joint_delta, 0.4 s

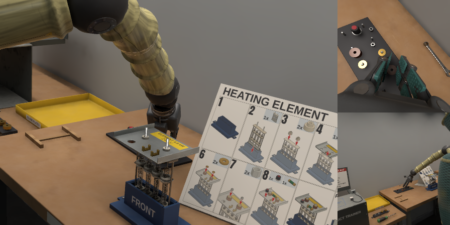R joints 111 20 41 84 124 21 -5, 935 -16 38, 37 42 -83, 74 -67 0, 23. Torso joints 595. Camera 169 -1254 646, 49 80 -34, 86 -50 9

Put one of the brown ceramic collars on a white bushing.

R553514490531511519512494
